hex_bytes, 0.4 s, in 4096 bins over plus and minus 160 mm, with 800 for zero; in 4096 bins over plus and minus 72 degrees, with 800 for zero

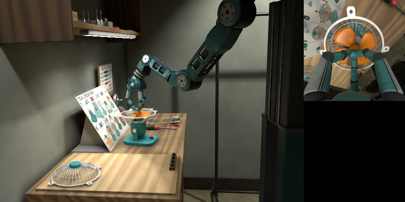R -82 315 1479, 0 100 0, 99 0 -15, 16, tips 0 -17 152, 13 7 151, -15 9 151. Base. Camera 495, -1 19 98, 100 3 0

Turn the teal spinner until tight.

8048057FE8077F9A26FFA80080080080980381B800800800800800800
